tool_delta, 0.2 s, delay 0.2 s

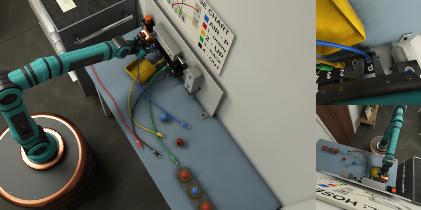R -13 1530 962, 65 65 39, -52 0 86, 26. Camera 1600, 2 92 39, 100 -2 0

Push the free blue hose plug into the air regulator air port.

R494461452509500508500
